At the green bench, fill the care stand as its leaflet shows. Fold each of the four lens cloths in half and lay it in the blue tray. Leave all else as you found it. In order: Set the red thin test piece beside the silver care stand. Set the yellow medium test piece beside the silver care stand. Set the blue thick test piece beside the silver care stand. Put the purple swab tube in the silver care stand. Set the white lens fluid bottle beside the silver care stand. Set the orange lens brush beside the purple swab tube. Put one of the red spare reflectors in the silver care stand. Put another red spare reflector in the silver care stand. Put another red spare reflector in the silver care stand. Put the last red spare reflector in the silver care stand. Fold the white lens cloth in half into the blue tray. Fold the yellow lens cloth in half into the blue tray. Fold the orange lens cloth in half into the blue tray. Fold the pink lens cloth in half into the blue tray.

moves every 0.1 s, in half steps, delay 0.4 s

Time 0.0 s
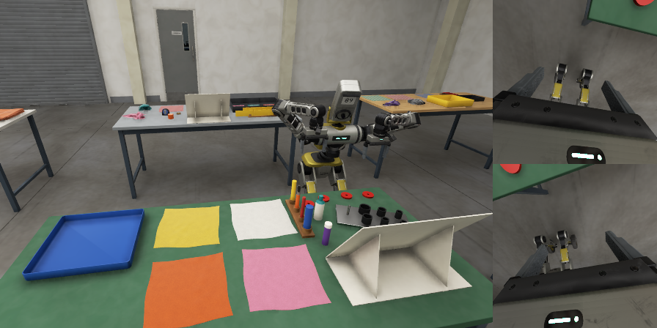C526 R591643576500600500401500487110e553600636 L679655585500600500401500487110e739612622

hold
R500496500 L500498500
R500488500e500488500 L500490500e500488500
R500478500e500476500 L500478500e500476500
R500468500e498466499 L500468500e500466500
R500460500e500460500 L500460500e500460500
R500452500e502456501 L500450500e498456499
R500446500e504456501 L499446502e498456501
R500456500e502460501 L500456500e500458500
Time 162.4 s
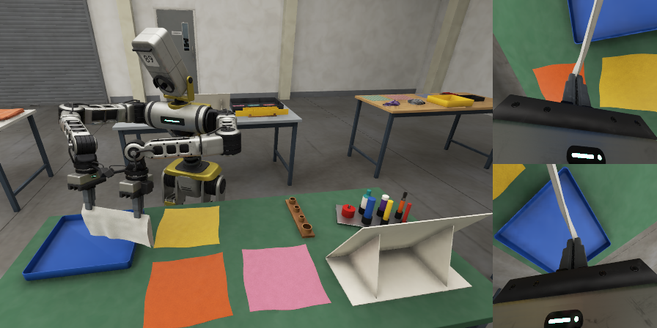C526 R367636436495597478480477405002e330576508 L412636426496597477520523595002e484582459

R446500461489480501500 L450500493489480501500
R448500461489480501500 L448502492490480499500
R448500461490480499500e501508496 L446500492490480499500
R448502461492482500500 L448502492490482499500
R459512468492484500500 L456512494492484500500
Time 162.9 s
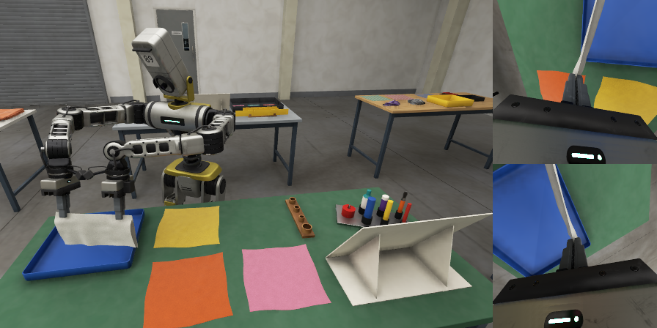C526 R354636426499595470497470405002e327580509 L400636424499595470503530595002e472582459

R471524476494488500500 L468524496494488500500
R485528486496494501500 L483528495
R495524495 L494524498500498500500
R500514500 L500514500
hold
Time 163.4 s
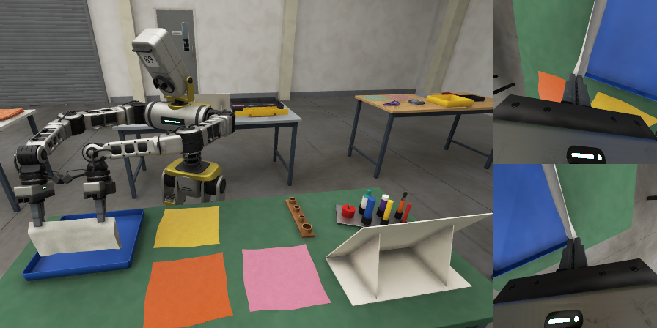C526 R340639415506592462513462409002e328585508 L385638422506592462486539591002e451584464

hold
R500500500500498500500
hold
hold
hold
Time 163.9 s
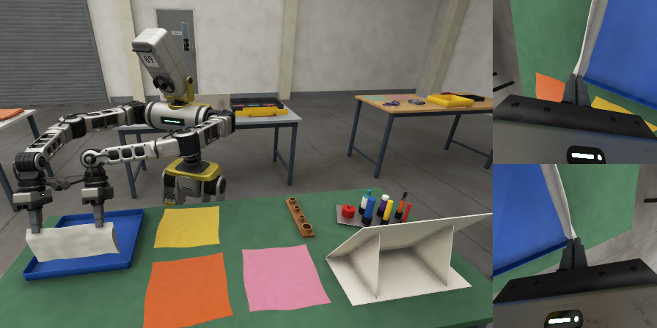C526 R340642415506592461514461409002e329587508 L385642422506592462485539591002e450586464

hold
hold
R499500502 L499500502
R498500506 L498500506
R497502512 L499502512e498490499
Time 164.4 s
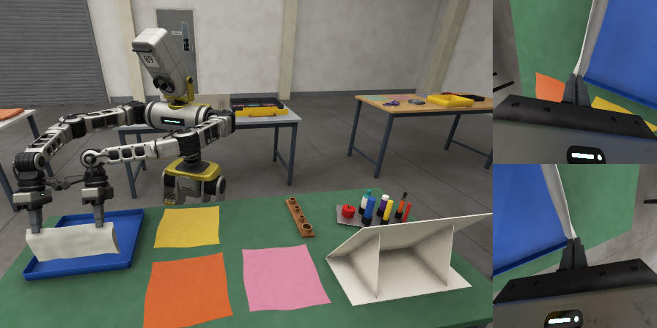C526 R339642415506592461515461409002e329587508 L385642422506592462486539591002e450586464

R496506515 L497506518e500492500
R497512518 L497512520e504506499
R498522514 L499522512e502514499
R500528508 L498528506e496512501
R499532504 L499532504
R498530506 L498530506
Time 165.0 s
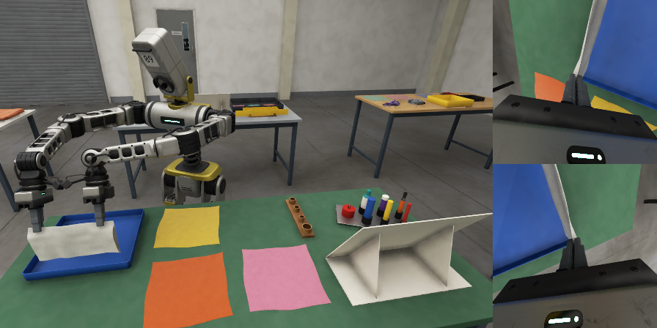C526 R339643417506592461515461409002e326587510 L384642425506592462485539591002e450585464

R497524510 L499526510
R498524516 L498524516
R497522520 L497524520
R496522522 L496522522
R496522522 L496520522
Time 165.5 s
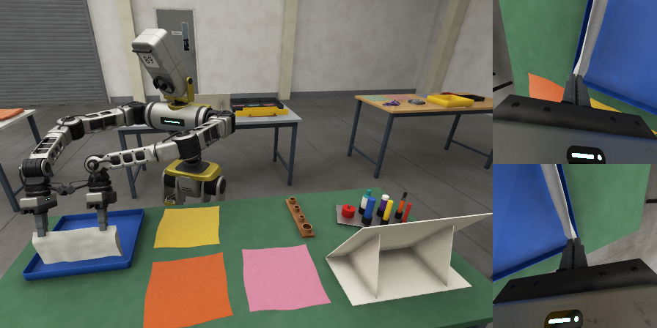C526 R339651420506592461515461409002e323591512 L384651427506592462486539591002e450590464

R496522522 L496522522
R496522522e486502515 L496522522
R496520522e489496511 L496520522
R496518522e488500513 L496520522
R496522522 L496522522
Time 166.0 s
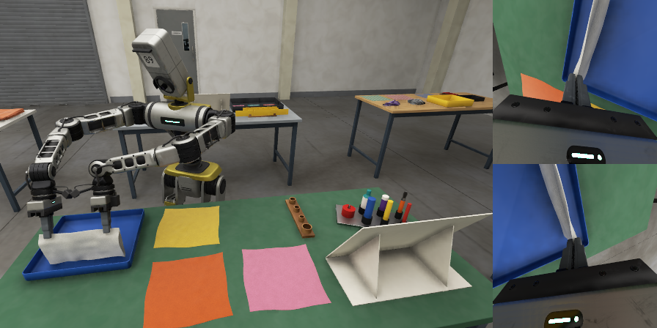C526 R338657426506592461515461409002e319593517 L383657433506592462486539591002e449593465

R496526522 L498524522
R497520520 L497520520
R497520520 L496522522
R497522520 L496522522
R497524520 L497522520
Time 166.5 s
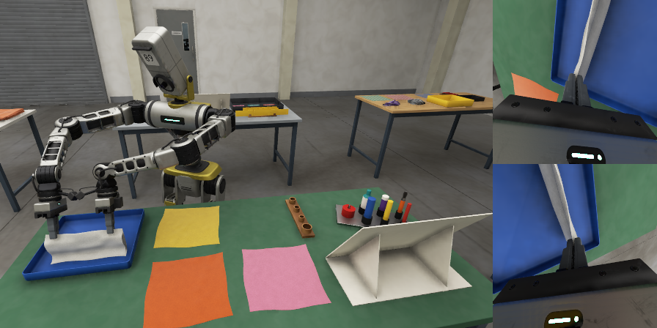C526 R337663432506592461515461409002e315594521 L382663439506592462485539591002e448595465

R497524520 L497522520
R497522520 L497524520
R497522520 L497524520
R497522520 L497522520
R497522520 L497522520
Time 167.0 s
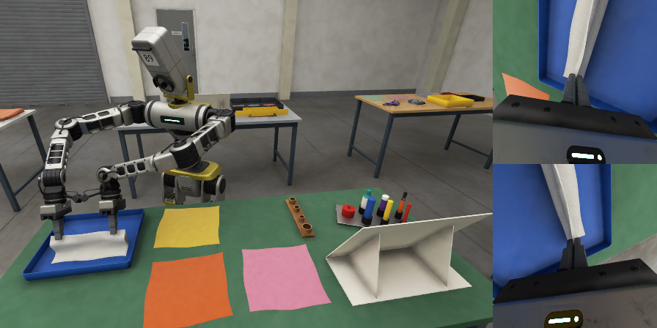C526 R336669437506592461515461409002e313596524 L381669444506592462485539591002e447599467

R497524520 L497522520
R497524520 L497522520
R497520518 L497520518
R498516516 L498518516
R499514512 L499514512
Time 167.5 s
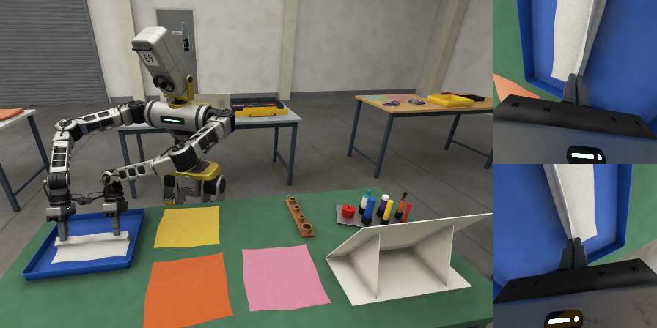C526 R335675443506592461515461409002e311599528 L380675450506592462485539591002e445603468

R497510510 L500510508
R498506506 L499506504
L499504502
hold
hold
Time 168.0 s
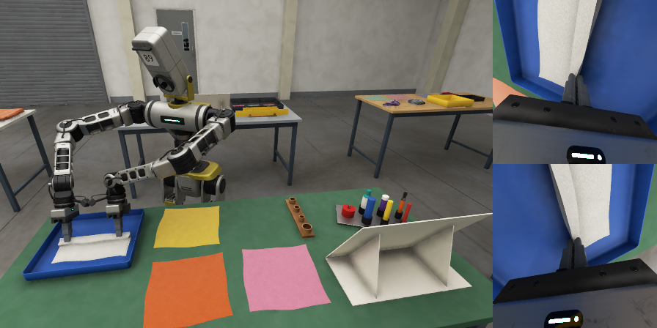C526 R334680447506592461515461409002e309600531 L379680454506592462485539591002e444605469

hold
hold
R501498498500500500510 L501502498500500500510
R501496498500500500518 L501500498500500500518
hold
R500496500500500500508 L500496500500500500508
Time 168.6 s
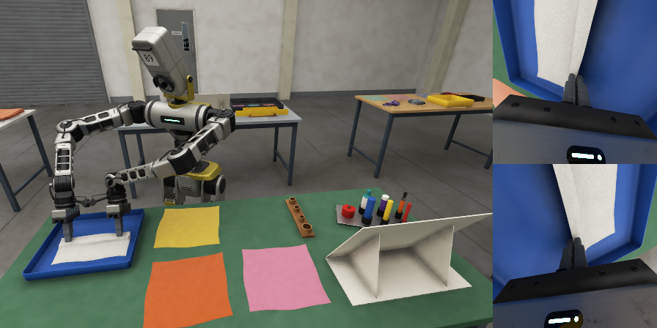C526 R334681448506592461515461409002e309601531 L379680455506592462485539591002e444606470

hold
R500498500 L500496500
hold
hold
hold
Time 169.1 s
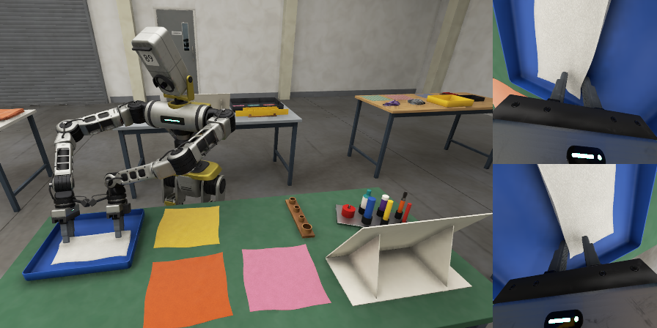C526 R334680447506592461515461409028e309600531 L379680455506592461486539591028e444605469

R499486504 L499488502
R498470508500500500503 L500472506500500500503
R499456510e488472513 L499456512e503468490
R501446513502500501503 L500444515502500501505
R505436514506500500500 L507438512506500500500
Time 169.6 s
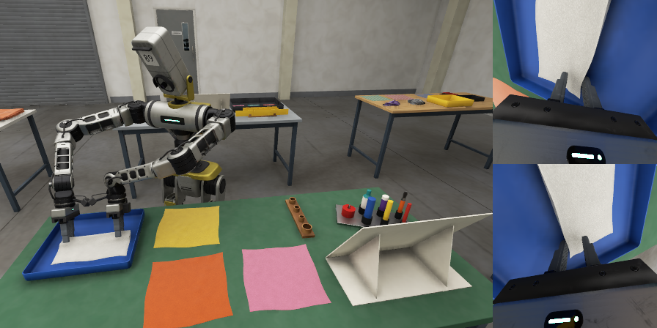C526 R334679448506592462515461409028e309600531 L379679455506592462486539591028e444605469

R513434512512500501505 L514434510512498501505
R521436508514500502500 L518436509514500502500
R521436506516500502505 L521438508516500502505
R521436508516500502500 L521436508516500502500
R521438508516500502504 L521436506516500502504
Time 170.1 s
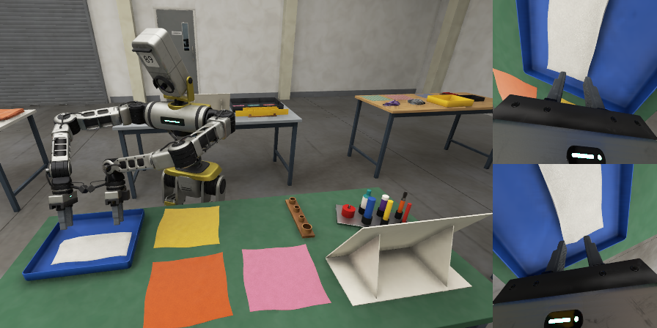C526 R335663451506594466515465407039e306592534 L381663458505594466485535593039e447596466

R521444508516500502500e513466481 L519442505514500502500
R517450505514500504500e516464479 L517452507512500501500
R514460504510500503500e512476485 L513462506510500501500
R508472502506500500500 L510474503508500500500
R504486501504500499500 L504486501
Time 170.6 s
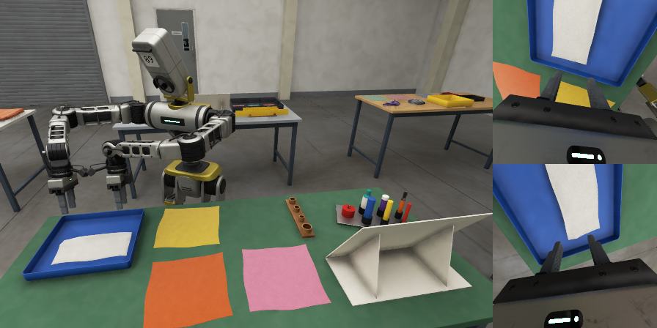C526 R341646453503598480515479403048e309583529 L386646460503598480485521597048e456589462

R502496501502500501503 L500496500500500500503
R500500500
hold
hold
hold
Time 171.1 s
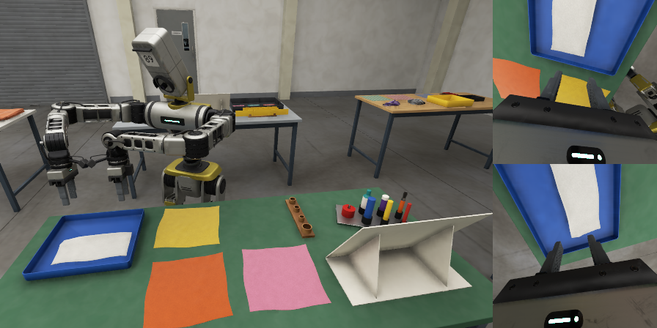C526 R343639454503599485516485402048e311580527 L389639461503599485485515598050e459586461

R515504504 L516504502502500501500
R533510509502500501500 L535508507
R553512512504502501500 L553512510504500501500e553502489
R568516516504502501500 L567516514
R576518518504502501500 L576518516504502499500
R580518519506502500500 L580520517506502500500
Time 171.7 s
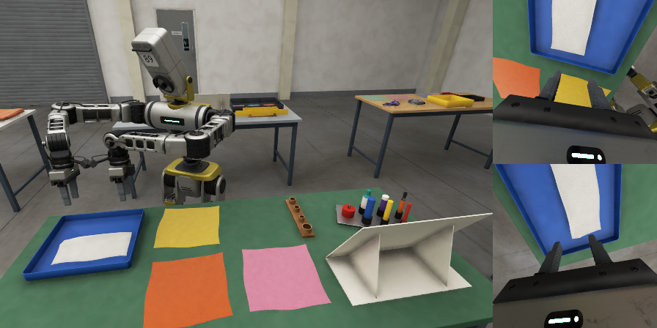C526 R347640455502599486516486402051e312580526 L392640462502599486485514598051e463587460

R580518519506500500500e533498463 L580518517506502500500
R580518519506500502500e535496464 L580518517506502500500
R580518519504502501500e540502461 L580518517506500500500
R580520519504502499500e541508461 L580520517506500500500
R578524519504502499500e543506464 L578524517506502500500
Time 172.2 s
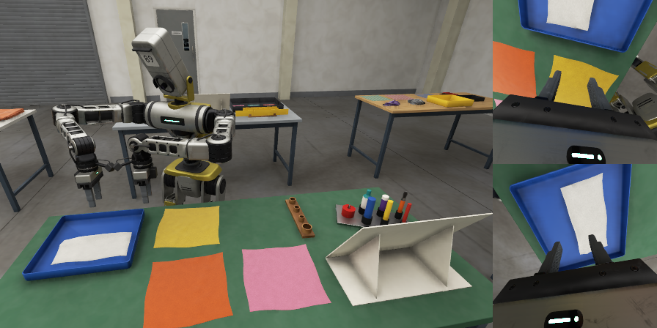C526 R367645460501600491514491401051e319580517 L413645466501600490486510599051e483590459

R575526520504502499500 L576526516504502501500
R575530522504502501500 L576530518504502501500
R575532522504502501500 L574534518504502499500
R573534522504502499500 L574536518504502499500
R571536521502502499500 L572536517502502499500e572504546
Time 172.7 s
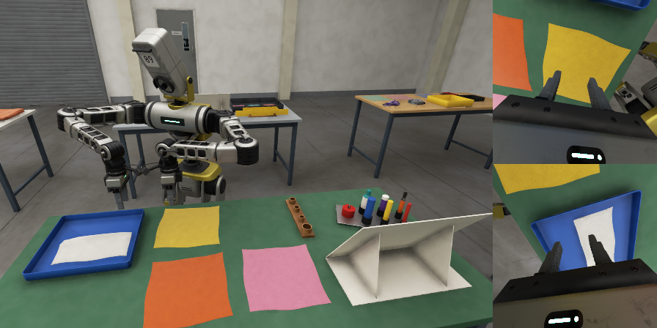C526 R389651465501600495512495401051e330581507 L435651471500600495487505599051e506593464

R571538521502502501500 L571538519502504499500e565502551
R567544522504502501500 L568544518504504501500e562506556
R555556517502502499500 L557556513e549510548
R542566513 L541566509e527516532
R523568508 L523568506e509516513
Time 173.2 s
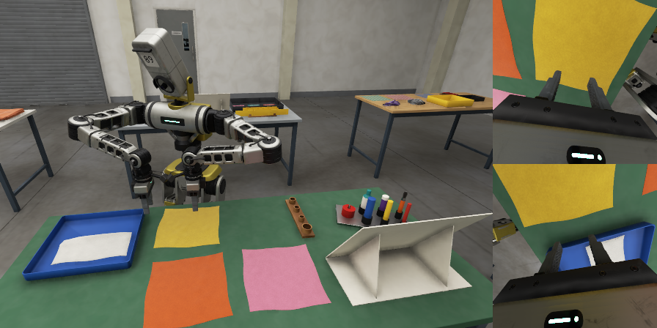C526 R410661471500600498510498401051e345587498 L455661476500600498490502599051e527596477

R510562503500500500500 L510562503e498520501
R502550501 L502550501e493520496
R500536500 L500534500
R500518500 L500518500
hold
